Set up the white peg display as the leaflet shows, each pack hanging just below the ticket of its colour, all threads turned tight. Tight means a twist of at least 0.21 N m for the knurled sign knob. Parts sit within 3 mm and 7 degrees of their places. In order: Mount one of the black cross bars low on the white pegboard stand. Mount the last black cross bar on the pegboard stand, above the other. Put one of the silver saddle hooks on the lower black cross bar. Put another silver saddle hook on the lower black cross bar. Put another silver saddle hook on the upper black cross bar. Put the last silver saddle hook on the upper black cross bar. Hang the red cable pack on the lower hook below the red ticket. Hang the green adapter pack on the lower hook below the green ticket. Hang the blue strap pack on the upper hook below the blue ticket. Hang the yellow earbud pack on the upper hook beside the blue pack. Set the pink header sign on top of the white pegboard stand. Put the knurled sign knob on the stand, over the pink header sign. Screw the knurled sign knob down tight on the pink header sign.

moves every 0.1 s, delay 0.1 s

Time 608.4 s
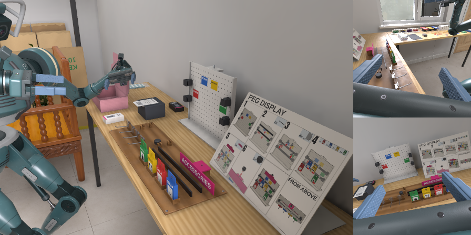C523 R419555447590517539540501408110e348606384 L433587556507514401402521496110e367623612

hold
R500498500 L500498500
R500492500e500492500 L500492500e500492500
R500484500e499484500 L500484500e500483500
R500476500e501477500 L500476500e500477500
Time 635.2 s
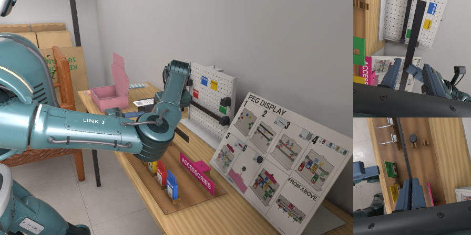C523 R491597480481591537589500545004e486566389 L471597479589501546500400501041e374609510

hold
hold
L500500500
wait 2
L504500504
L509500510500500499500
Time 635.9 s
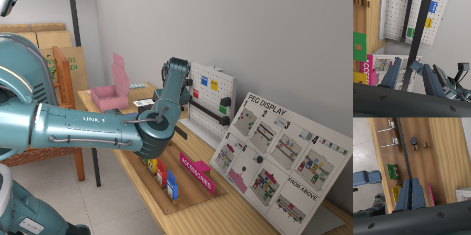C523 R490596480482591537589500545004e486566389 L471597479589501545500400501041e374609510

L516499519500501499500
L522499525500501499500
L526498526500501498500
L526499523
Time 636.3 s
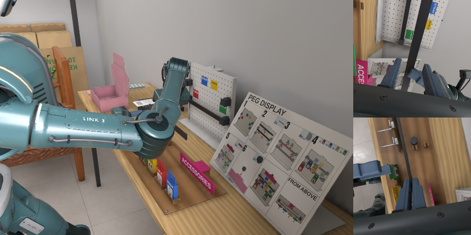C523 R490596480482591537589500545004e486566389 L479596487590499545499400501041e376605515

L521500516e511493508
L515500509
L507500503
L502500501
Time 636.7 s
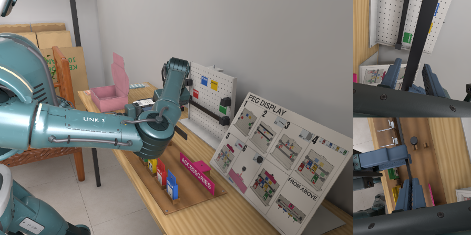C523 R490597480482591537589500545004e486566389 L487596493590498544498400501041e380603517

hold
L500500500500500500460
hold
hold
hold
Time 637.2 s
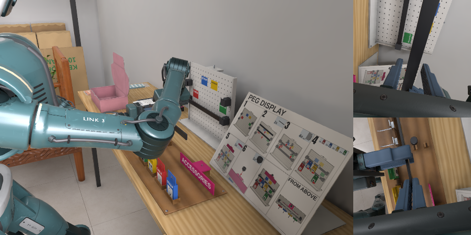C523 R490596480482591537589500545004e486566389 L487596493590498544498400501023e380603517

hold
hold
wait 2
R500500500500500501518
hold
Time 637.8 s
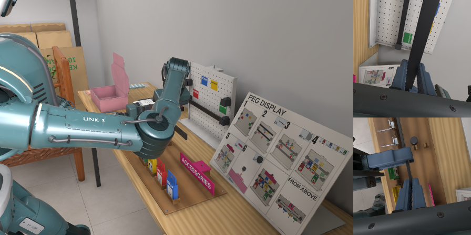C523 R490596480482591537589500545004e486566389 L487596493590498544498400501019e380603517

R500500500500500500500
L500499500
hold
hold
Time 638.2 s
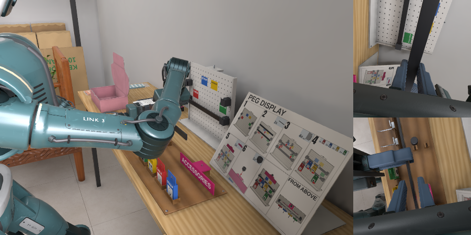C523 R490596480481591537589500545022e486566389 L487596493590498544498400501019e380603517

R500497500
R500490500
R500479497
R500467492500501500500
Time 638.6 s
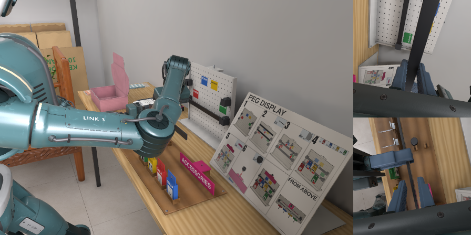C523 R490592480481591537589500545022e486564389 L487596493590498544498400501019e380603517

R500466478500504500500e508491484 L501499503
R499476461500507500500e510502466 L503498507
R499487448500509500500 L508495517
R499491444500510500500 L513492528
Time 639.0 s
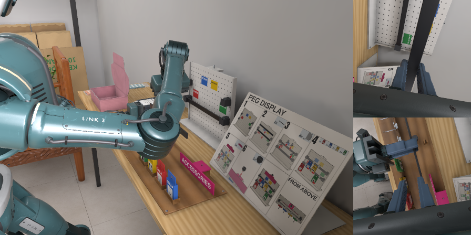C523 R490582465485591539593499537022e490563377 L488595497590498544498400501019e380602519

R498492444500510501500 L517490538
R498493444500510501500 L519489544
R498493444499510501500 L520488547
R498492443499509501500 L520487547
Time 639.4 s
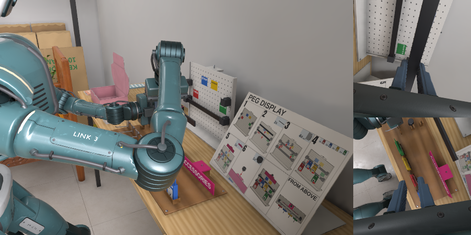C523 R490578442491591541597500523022e491565354 L496590514590498544498400501019e380595526

R498492443500509501500 L520487547501499500500e506480514
R499492443500510500500 L521488547
R499492443500510500500 L521488547
R499492444499510501500 L521489545
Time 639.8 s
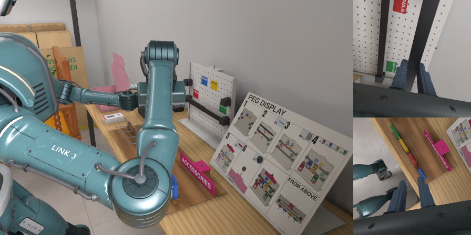C523 R489574418497591542600499509022e485563331 L505585534589498545498400500019e383588531

R498492444499510501500 L523489541
R498493444500509501500 L526492536
R499493443500509501500 L529495529
R499492443500510501500 L530497523
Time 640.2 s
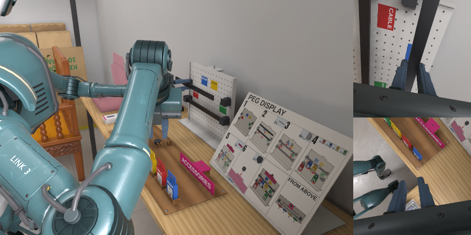C523 R489571395502591542600500495022e471557308 L515581550589498545498400500019e391584531

R499492444500510500500 L526499516500499501500
R498492445500509500500 L519500509
R498492447499509500500e428440468 L512500504
R499492449499509500500e432449481
